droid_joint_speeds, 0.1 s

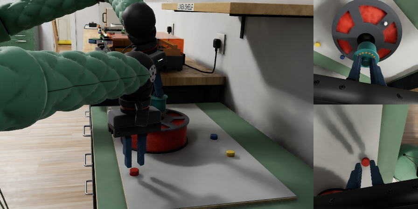R joints 119 78 -122 131 -88 83 132, 553 -404 45, 0 0 -100, -99 -16 0, 20. L joints 112 7 -102 103 -87 84 -66, 664 -205 154, 29 11 -95, -34 94 0, 20. Torso joints 461. Camera 389 -1077 388, 29 91 -29, 96 -30 3

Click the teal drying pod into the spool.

[0.00, 0.00, 0.00, 0.00, 0.00, 0.00, 0.00, 0.82, -0.02, -0.04, -0.01, -0.01, -0.01, -0.01, 0.03, 1.00, 0.001]
